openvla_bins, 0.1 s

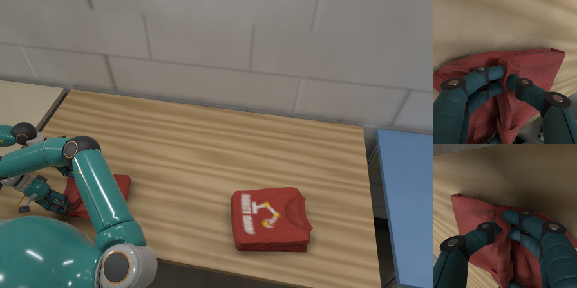R -492 210 1147, 58 59 56, -80 29 52, 0, tips 0 -9 144, 12 5 144, -12 7 144. L -472 105 1235, 58 59 56, 80 -29 -52, 1, tips 0 10 144, 12 -8 145, -12 -8 144. Base. Camera 1049, -1 -65 -76

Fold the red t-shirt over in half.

127 129 130 127 131 126 1 128 128 128 128 128 128 128 128 128 127 129 130 127 131 126 0 128 128 128 128 128 128 128 128 128 128 128 128
